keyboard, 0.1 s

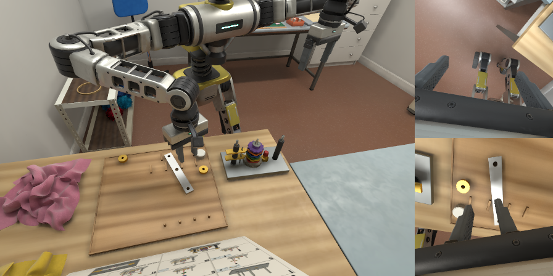R -47 471 403, 0 100 1, -81 1 -59, 35. L 371 315 692, 0 100 0, -84 0 -55, 110. Base. Camera 571, 2 71 71, 100 -2 0

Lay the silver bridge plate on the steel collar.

R> a8 f16 s2 e1
